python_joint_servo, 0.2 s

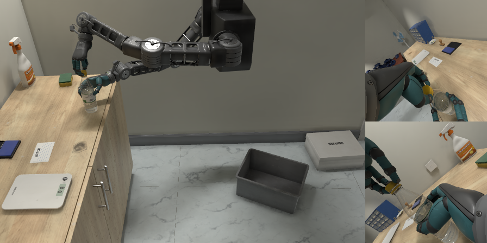R joints 38 -1 -39 72 15 -20 91, 692 143 902, 28 94 -17, 96 -29 0, 54, tips 15 11 125, 20 80 125, 4 80 125, -13 81 121. L joints 92 4 -73 45 41 -114 99, 694 141 1018, 0 1 -100, -31 -95 0, 23, tips 16 -30 123, 24 -67 125, 6 -69 125, -10 -40 64. Torso joints 241. Base. Camera 340 1612 1804, -5 -79 -61, -100 9 -3
right.servo_j([0.655, -0.019, -0.686, 1.262, 0.261, -0.356, 1.597])
right.gripper.move(0.054)
right.move_thumb(0.015, 0.011, 0.125)
right.move_index(0.020, 0.080, 0.125)
right.move_middle(0.004, 0.080, 0.125)
right.move_ring(-0.013, 0.081, 0.121)
left.servo_j([1.606, 0.071, -1.269, 0.786, 0.714, -1.994, 1.726])
left.gripper.move(0.023)
left.move_thumb(0.016, -0.030, 0.123)
left.move_index(0.024, -0.067, 0.125)
left.move_middle(0.006, -0.069, 0.125)
left.move_ring(-0.010, -0.040, 0.064)
torso.move(0.241)
base.move(0.000, 0.000, 0.000)

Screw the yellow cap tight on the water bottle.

right.servo_j([0.655, -0.020, -0.685, 1.266, 0.260, -0.362, 1.598])
right.gripper.move(0.039)
right.move_thumb(0.017, 0.044, 0.118)
right.move_index(0.020, 0.061, 0.122)
right.move_middle(0.004, 0.070, 0.123)
right.move_ring(-0.013, 0.077, 0.121)
left.servo_j([1.594, 0.196, -1.288, 1.002, 0.762, -1.910, 1.600])
left.gripper.move(0.008)
left.move_thumb(0.017, -0.048, 0.118)
left.move_index(0.023, -0.058, 0.123)
left.move_middle(0.006, -0.057, 0.121)
left.move_ring(-0.010, -0.040, 0.061)
torso.move(0.239)
